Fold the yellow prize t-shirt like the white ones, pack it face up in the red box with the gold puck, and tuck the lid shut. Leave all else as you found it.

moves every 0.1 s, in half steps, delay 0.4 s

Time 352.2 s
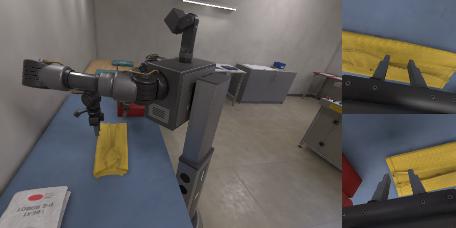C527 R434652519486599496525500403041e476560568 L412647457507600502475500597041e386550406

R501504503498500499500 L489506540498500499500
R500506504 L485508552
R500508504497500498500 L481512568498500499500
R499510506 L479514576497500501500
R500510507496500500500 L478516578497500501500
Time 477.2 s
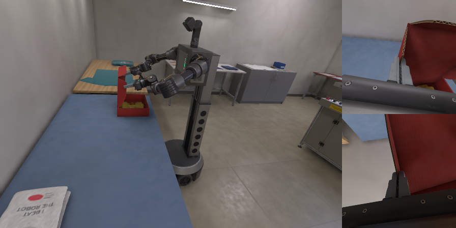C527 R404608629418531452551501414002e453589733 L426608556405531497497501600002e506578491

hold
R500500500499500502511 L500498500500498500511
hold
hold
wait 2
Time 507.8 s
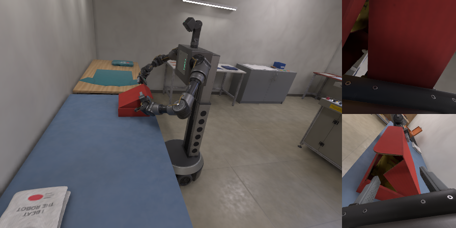C527 R445633642506526404444421475091e476591758 L456636589472493596460410482059e531612495

R516492493528520489503
R518492485528520489500
R520492479528520489500e447486460
R523494474528520489500
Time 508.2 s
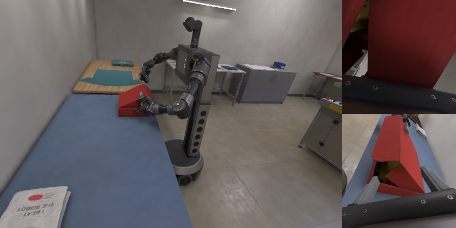C527 R446630643496542409436429470095e476585761 L456636589472493596460410482059e531612495

R522494471528520489504
R522496469528520489500
R520498468528522489500
R519502458528520489500
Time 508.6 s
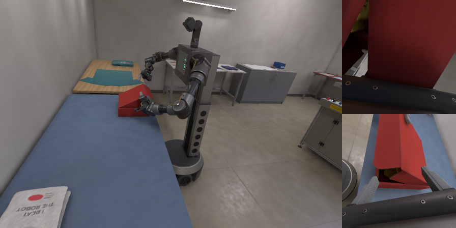C527 R450628641487560421425442468098e470583757 L456636589472493596460410482059e531612495

R518504448528518489500e403430334
R521506428525518490500e412402307
R524508416524518491500e432384291
R524512411521516492500e461398300
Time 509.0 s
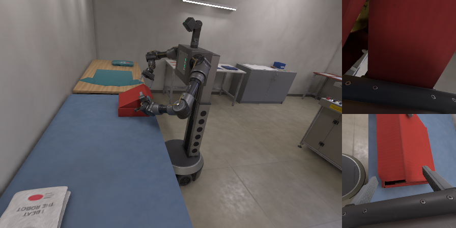C527 R454627635482575436417454470102e453579740 L456636589472493596460410482059e531612495

R520514414519512493500e487420327 L500500500500500500500
R517516423510508495500e502454372
R511518436e508490415
R506516457e505512454
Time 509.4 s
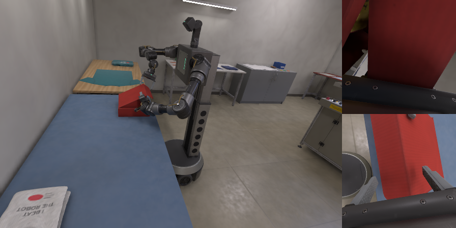C527 R458628622480585451411464473102e436563705 L456636589472494596460410482059e531612495

R503512472e502514473
R501506487e502510489 L500500500
hold
hold
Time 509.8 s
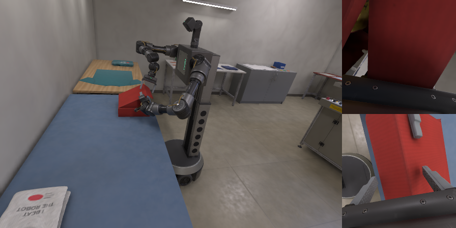C527 R462632606480589460408469476102e436552677 L456636589472494596460410482059e531612495

hold
R500500500
L500500500500500500520
hold
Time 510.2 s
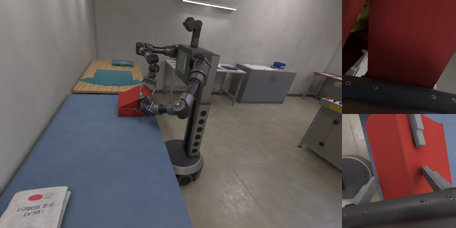C527 R462633602480589460408469476102e436554674 L456636589472494596460410482059e531612495

hold
hold
L502502497
L505504484498502499500
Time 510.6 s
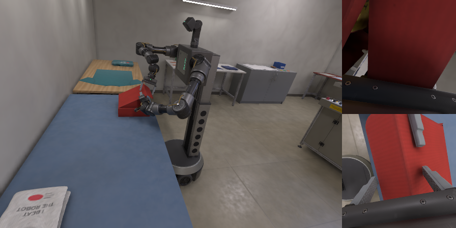C527 R462633602480589459408469476102e436554674 L456636589472494596460410482067e531612495

L511506467494502499500
L516508451492504498500
L524508435494504499503
L527506414494504499500
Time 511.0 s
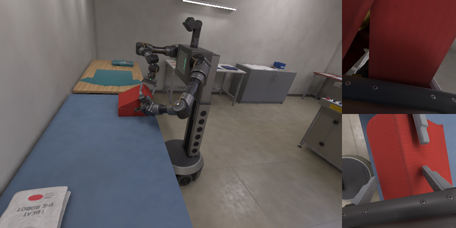C527 R462633602480589459408469476102e436554674 L456636589472494596460410482079e531612495

L527504411493504500500
L518502422490504501500
L500502443483504501500
L476500459473506502500
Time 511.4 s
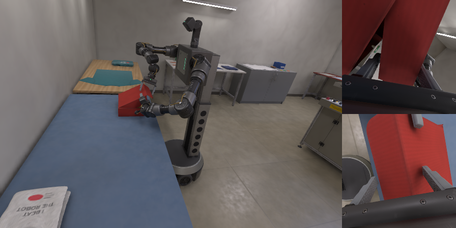C527 R462633602480589459408469476102e436554674 L460638578474498596458410487082e534607491

L453496466466508502500e445438487
L437494466464508501497
L428494465461508502500
L425498465461508502500
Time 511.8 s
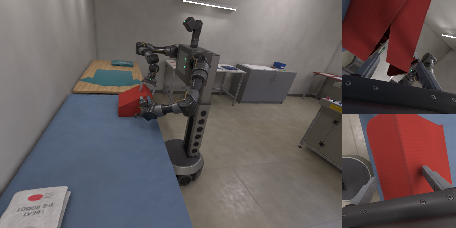C527 R462633602480589459408469476102e436554674 L462638563476507597458409496082e538599484

L426500468461508502500
L428504476461508502500
L428506486461508502500
L423510495461508502500
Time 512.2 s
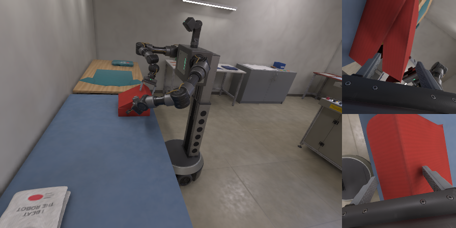C527 R462633602480589459408469476102e436554674 L449637556481530593460411521079e526588483

L419508502463508503500
L419508509463508503500
L425508515463508503500
L434508520461508502500
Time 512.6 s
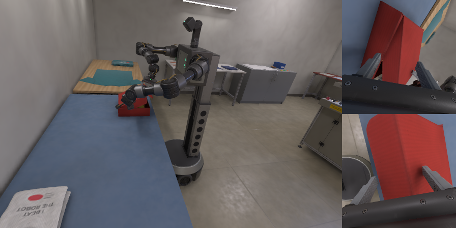C527 R462633602480589459408469476102e436554674 L435638552485553584463419545079e509577489

L441512532461508502500
L443520547463508503500
L447536563463508503500
L448550573464506501500
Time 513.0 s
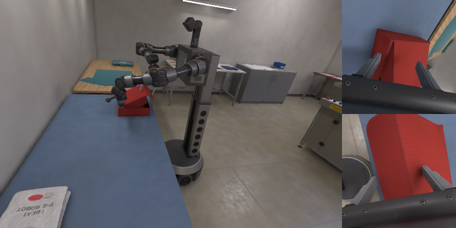C527 R462633602480589459408469476102e436554674 L420640553489571569468432565079e491567503

L454560575466506502500
L465564572470506503500
L479562565477504502500
L493558557
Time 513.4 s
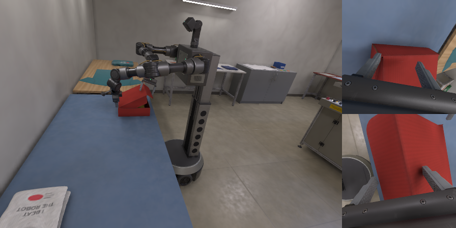C527 R462633602480589459408469476102e436554674 L410643561491585552472447580079e478562522

L503550542
L512540526500500500500
L510524514
hold
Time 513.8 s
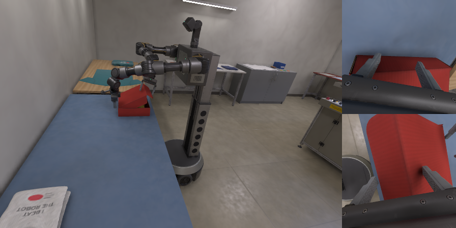C527 R462633603480589459408469476102e436554674 L402656576492594534476465591079e470568549

hold
hold
R500502500500500500496
R498502499
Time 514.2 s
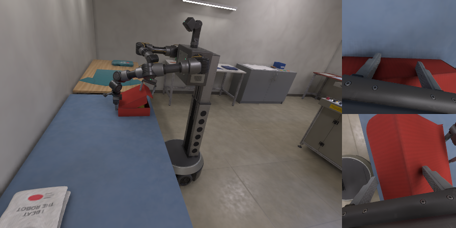C527 R462633603480589459408469476102e436554674 L404662580492594533476466591079e470573555

R497504498
R494504499
R489506498
R488506497
R486508496
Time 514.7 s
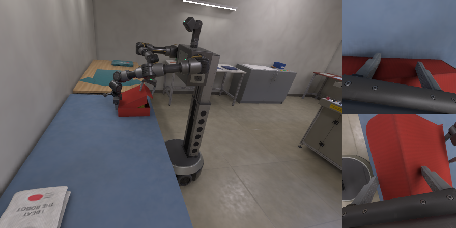C527 R462633602480589459408469476098e436555674 L404663581491594533476466591079e470573555

R483508497
R482510496
R482510496501500498490
R483510497502500497490
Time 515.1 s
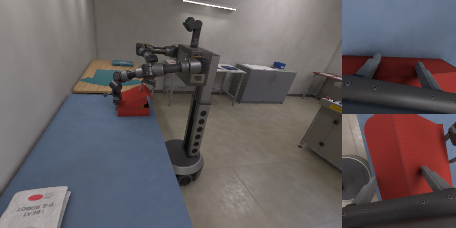C527 R460634602480589459408469476099e436556675 L404663581491594533476466591079e470573555

R486508496502500497490
R488510497501502494490
R486508496502502492490 L503502502
R488510497502502492490
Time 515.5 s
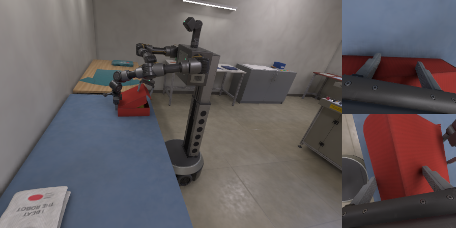C527 R457635601479589459409467476100e436557676 L404662581491594533476466591079e470573555

R492516498502502492490
R497522501502502492490
R500524500501502491490
R502516501500500496490
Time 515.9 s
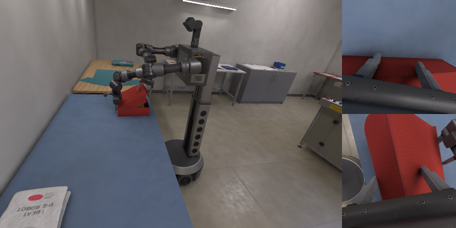C527 R455635601476588458410464476096e436557676 L403662581491594533476466591079e470573555

R503512502500500500490
R504512500499500502490
R506516501499500502490
R504514500499500502500
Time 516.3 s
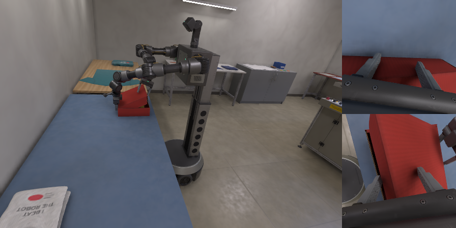C527 R454638600476588458410464476078e436559677 L404663581491594533476466591079e470573554

R503514502501500503490
R502510501
R504508500500500500507
R503504499500500500500
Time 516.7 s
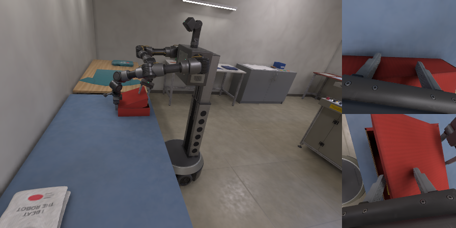C527 R455640601475587458410462477064e436562677 L404663581491594533476466591079e470573554

hold
hold
R498500499
R500500500500500500500 L500500500
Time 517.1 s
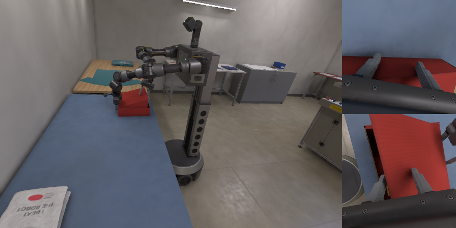C527 R455641601473586458411461477057e436563676 L404663581491594533476466591079e470573554

hold
hold
hold
hold
